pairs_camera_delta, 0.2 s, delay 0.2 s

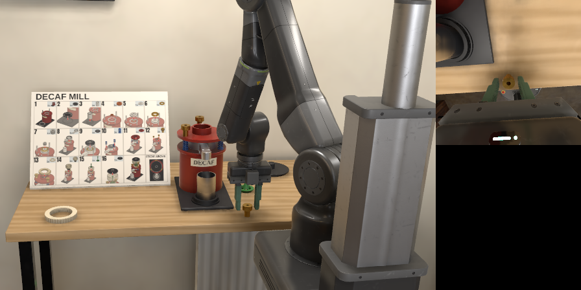R 81 165 1474, -3 95 31, 99 -2 17, 41. Base. Camera 652, 3 -95 -32

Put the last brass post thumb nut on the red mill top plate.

position x=+0 y=-5 z=-1 rotation rx=+0.0 ry=-0.5 rz=-0.1 grip=-24 | base forward=+0 left=+0 turn_left=+0.0
